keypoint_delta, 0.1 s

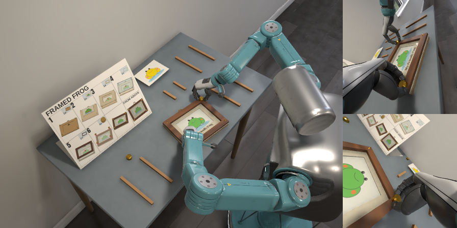R 134 1186 981, -1 100 -1, -91 0 42, 17, tips 15 30 124, 24 62 125, 6 62 124. L 73 1185 721, -1 100 -1, 9 -1 -100, 17, tips 15 -31 124, 24 -63 125, 6 -62 124. Base. Camera 1234, -1 80 60, 100 1 0

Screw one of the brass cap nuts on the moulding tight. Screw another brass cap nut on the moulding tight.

R499499499486500503519500502t502513496i499493498m500495498 L501500501492500515508500486t501492498i499502499m500503499 B500500500
